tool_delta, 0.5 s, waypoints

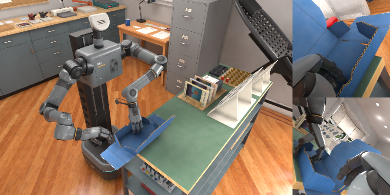R -213 842 757, 52 85 10, 83 -53 15, 45, tips 17 16 123, 26 77 125, 6 78 125, -15 78 121. L -66 906 911, -3 100 4, -37 -5 93, 41, tips 17 -18 123, 26 -78 124, 6 -73 124, -15 -71 121. Base. Camera 1786, 1 59 81, 100 -1 0

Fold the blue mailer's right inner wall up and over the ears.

R533397532446513489501t500500500i500500500m500500500r500501500 L497502515495499499499t500499500i500501501m500499501r500500500 B500500500
